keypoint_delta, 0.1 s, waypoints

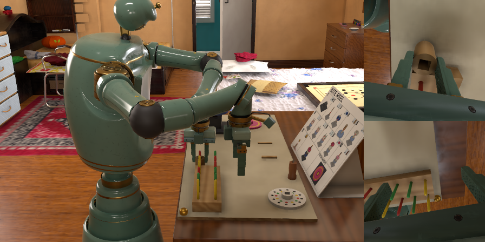R 154 551 1107, -1 100 0, -1 0 -100, 110. L 50 669 1383, 0 100 0, 99 0 -15, 34. Base. Camera 730, -1 35 94, 100 3 0

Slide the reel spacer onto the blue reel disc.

R499500499501499501503502501 L500491500467499505532500495
